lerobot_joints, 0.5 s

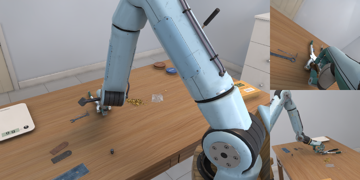R joints 26 32 1 133 44 -44 -13, 705 -367 18, 15 -27 -95, 48 -82 31, 12, tips 17 28 106, 18 66 108, 7 43 74, -10 41 65, -22 40 59. Torso joints 488. Camera 395 399 581, 18 -85 -50, -98 -21 0
{"j1.pos": 25.7, "j2.pos": 32.3, "j3.pos": 1.1, "j4.pos": 133.0, "j5.pos": 43.7, "j6.pos": -43.8, "j7.pos": -13.4, "grip.pos": 12, "thumb_x.pos": 17.3, "thumb_y.pos": 28.0, "thumb_z.pos": 106.4, "index_x.pos": 17.6, "index_y.pos": 65.9, "index_z.pos": 107.6, "middle_x.pos": 6.5, "middle_y.pos": 43.4, "middle_z.pos": 74.2, "ring_x.pos": -10.2, "ring_y.pos": 40.8, "ring_z.pos": 64.9, "little_x.pos": -21.9, "little_y.pos": 39.5, "little_z.pos": 58.6, "t1.pos": 487.8}

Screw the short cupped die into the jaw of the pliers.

{"j1.pos": 28.2, "j2.pos": 29.6, "j3.pos": -0.6, "j4.pos": 129.2, "j5.pos": 49.3, "j6.pos": -28.7, "j7.pos": -22.5, "grip.pos": 23, "thumb_x.pos": 16.3, "thumb_y.pos": 21.1, "thumb_z.pos": 107.3, "index_x.pos": 16.6, "index_y.pos": 72.9, "index_z.pos": 107.6, "middle_x.pos": 6.5, "middle_y.pos": 43.4, "middle_z.pos": 74.4, "ring_x.pos": -10.2, "ring_y.pos": 39.8, "ring_z.pos": 66.1, "little_x.pos": -20.7, "little_y.pos": 39.4, "little_z.pos": 59.3, "t1.pos": 487.7}
